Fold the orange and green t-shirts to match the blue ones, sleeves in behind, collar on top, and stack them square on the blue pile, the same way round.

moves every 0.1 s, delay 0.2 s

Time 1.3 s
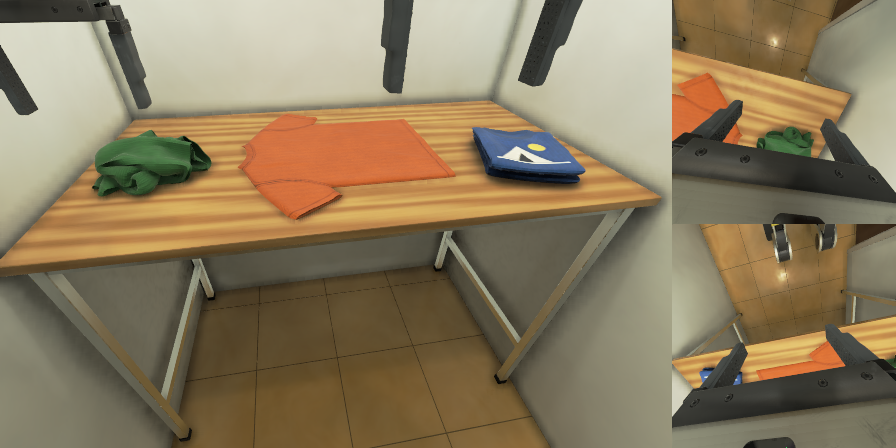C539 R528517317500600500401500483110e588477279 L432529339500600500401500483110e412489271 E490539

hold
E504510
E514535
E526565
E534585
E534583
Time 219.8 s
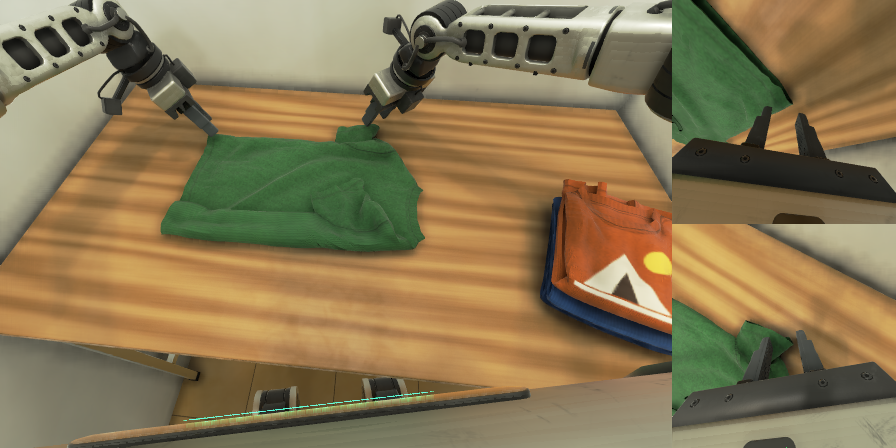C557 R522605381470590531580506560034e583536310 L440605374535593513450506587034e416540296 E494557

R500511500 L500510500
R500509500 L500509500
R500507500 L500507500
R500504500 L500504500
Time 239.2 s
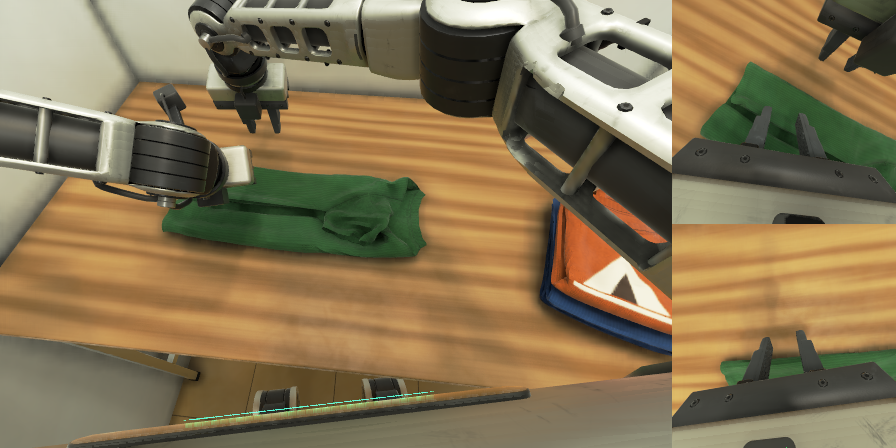C557 R470596364500596528600500500034e529530310 L458596335489579561599501517035e400522288 E494557

hold
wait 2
R501500501
hold
hold
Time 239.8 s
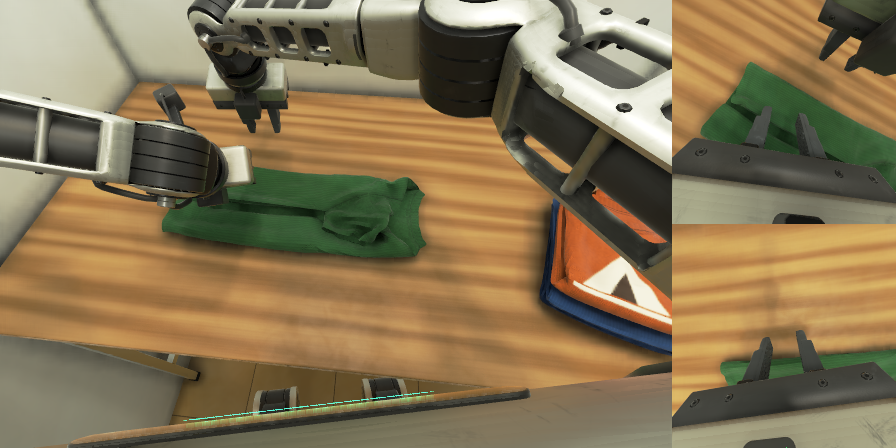C557 R470596364500596528600500500034e529530310 L458596335489579561599500517035e400522288 E494557

hold
B500500505
B500500518
R499500499 B500500536
R498500499 L499500499 B500500551
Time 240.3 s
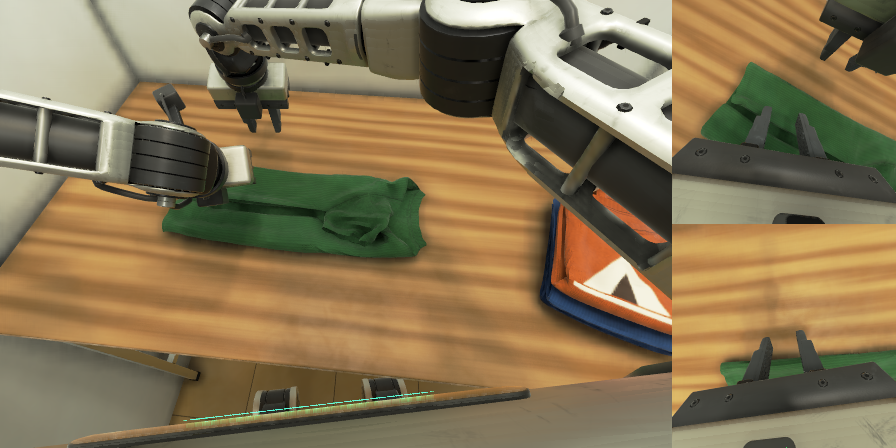C557 R470596364500596528600500500034e528530310 L458596335489579561599501517035e399522287 E494557

B500500557
R499500500 L499500500 B500500554
B500500543
B500500526
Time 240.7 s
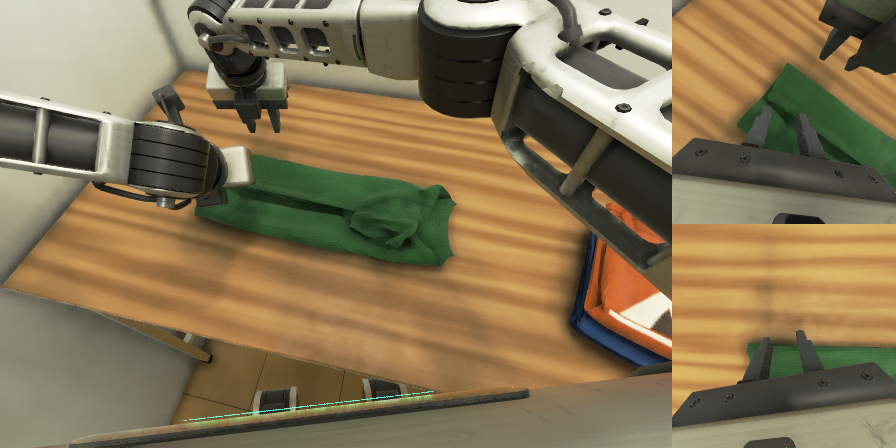C557 R470596364500596528600500500034e527530310 L458596335489579561599500517035e399522286 E494557

R502500500
L502500501
R502500501
L500500500
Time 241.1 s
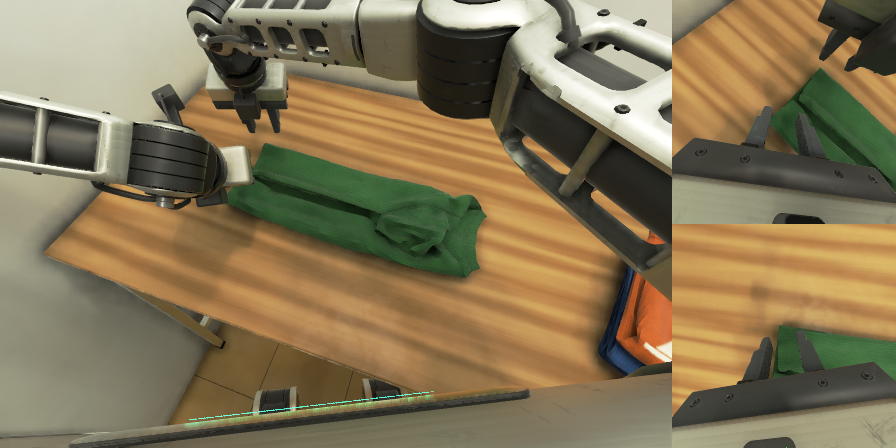C557 R470596364500596528600500500034e529530310 L458596335489579561599500517035e400522288 E494557

hold
hold
hold
Le502496501
Le508485504
